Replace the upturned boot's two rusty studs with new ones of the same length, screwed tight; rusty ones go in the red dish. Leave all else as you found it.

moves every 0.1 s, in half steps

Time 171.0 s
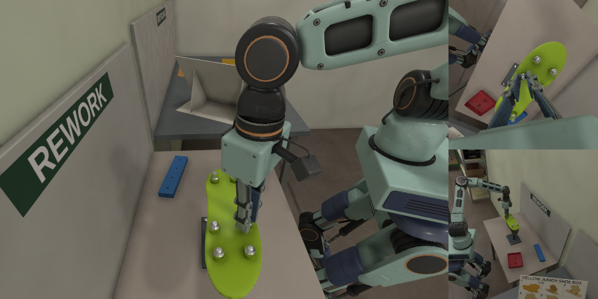C536 R511586319501600499435500424017e594494308

R500504500501610499500
R500504500501612499500e503544467
R500504500501610499500
R500502500501610499500e503542473
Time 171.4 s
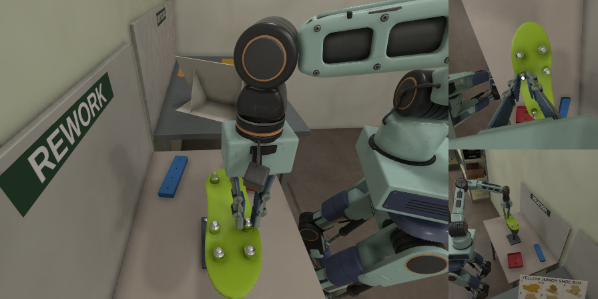C536 R511586319501600499400501497017e595502302

R500500500501612499500
R500500500501612499500
R500498500500612500500e499538480
R500496500500612500500
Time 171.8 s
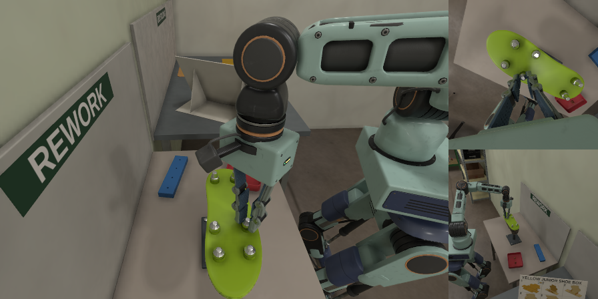C536 R511586319501600499431501573017e595511297

R500494500500610500500e497538483
R500492500500610500500
R500492500500602500500
R500492500500564500500
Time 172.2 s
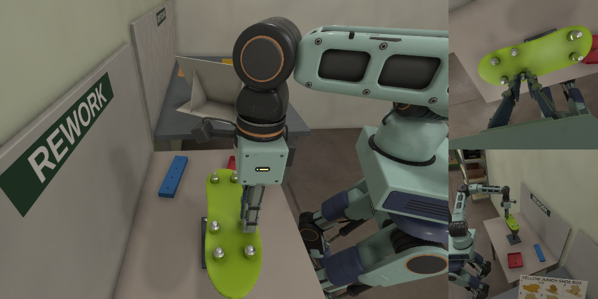C536 R511586319501600499506501600017e594518294

R500492500500522500500
R500492500500504500500
hold
R501500501
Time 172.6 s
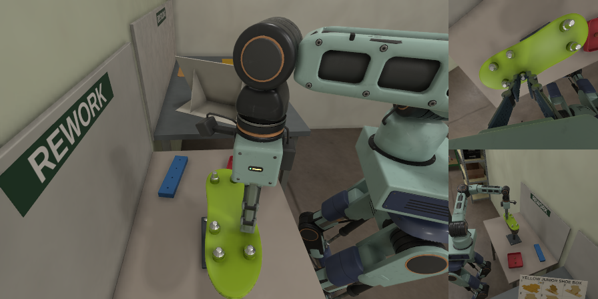C536 R511586319501600499516501599017e594518294

hold
hold
hold
R500500500
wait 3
R500500500500500500510
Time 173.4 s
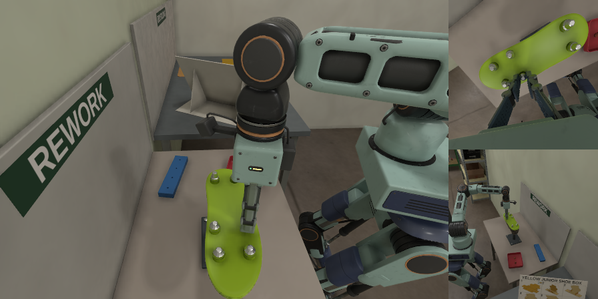C536 R511586319501600499516501599017e594518294

R500500500500500500508
hold
hold
hold
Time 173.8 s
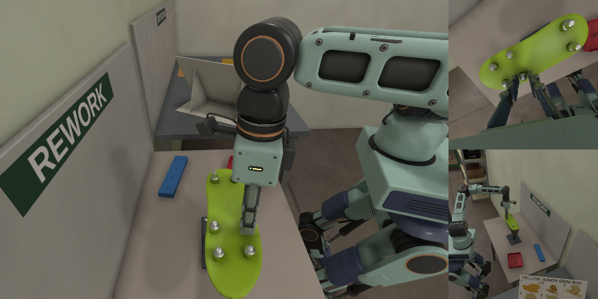C536 R511586319501600499516501599026e594518294

R500498500500470500500
R500494500500426500500
R500492500500398500500e502468513
R500496500500392500500e503472511
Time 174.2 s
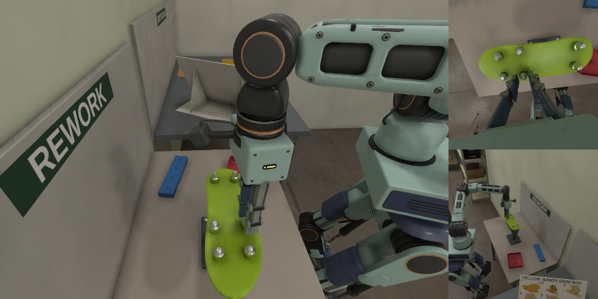C536 R511585319501600499469502595026e595513296

R499500501501392501500
R500502500500390500500
R500500500500390500500e501464520
R500500500500390500500
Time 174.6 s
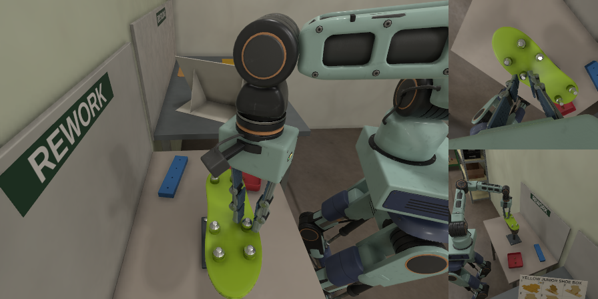C536 R511585319501600499409501541026e595506300

R500500500500390500500e502464521
R500500500500390500500
R500500500500390500500e500464527
R500500500500388500500
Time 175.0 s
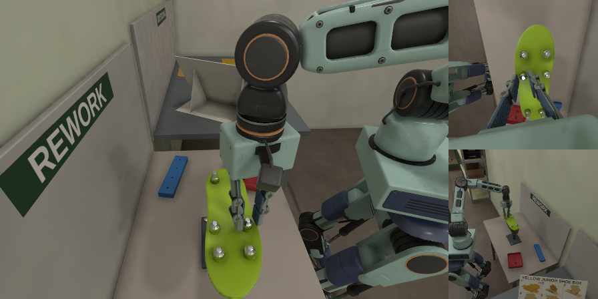C536 R511586319501600500408501460026e595497305

R500500500500390500500e497462530
R500498500500392500500
R500500500500392500500e493466534
R500500500499390499500
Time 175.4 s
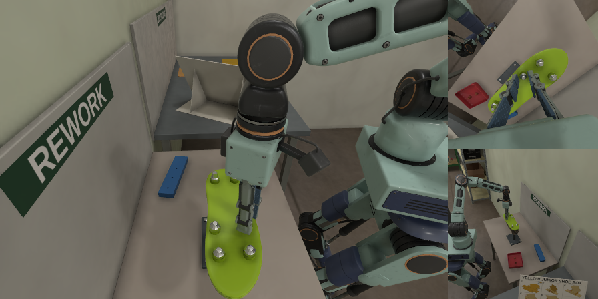C536 R511586319501600500469500405026e594489313

R500500500500390500500e490468534
R500500500500390500500
R501500499500392500500e490474534
R500500500500390500500
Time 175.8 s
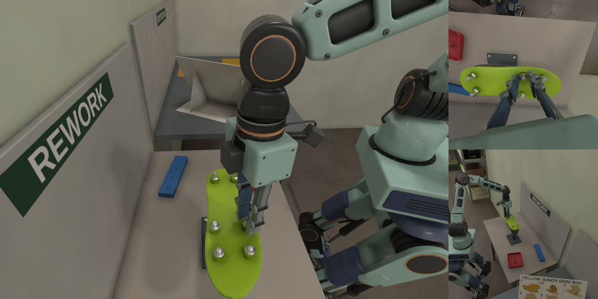C536 R511586319501600500550499413026e591482321

R500500500500392500500e489476536
R500500500500390500500
R500500500500390500500e487480534
R499500501500390500500
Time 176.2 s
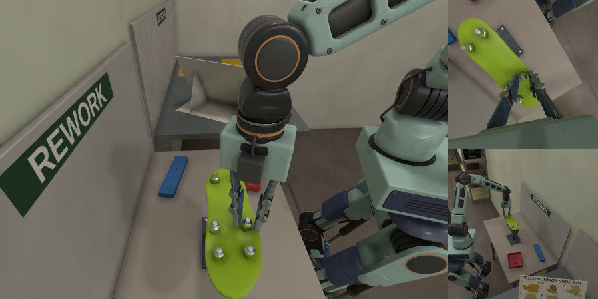C536 R511586319501600500598499479026e588477329

R500500500499392499500e487486532
R500500500499390499500
R500502500500392500500
R500500500499394501500e491490524
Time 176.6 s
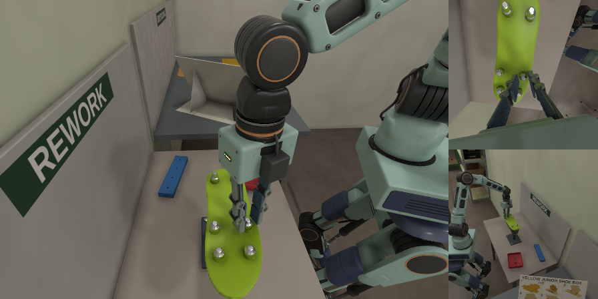C536 R511586319501600500581499558026e585474336

R500500500500422500500
R500500500500464500500
hold
R500500500500500500484
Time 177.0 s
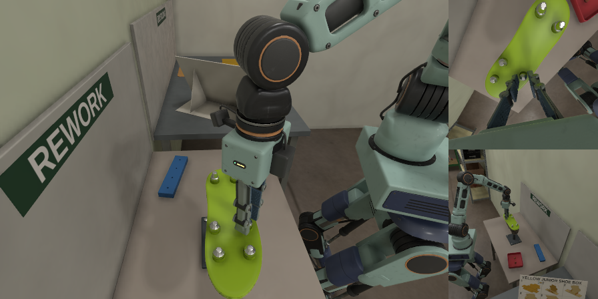C536 R511586319501600500555499584026e584474338

hold
hold
hold
hold
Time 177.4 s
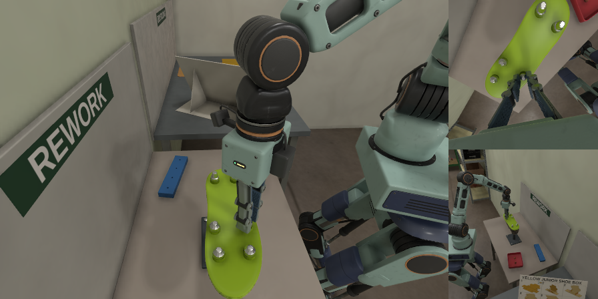C536 R511586319501600500555499583018e584474338

hold
hold
R500500500500530500500
R500500500500574500500
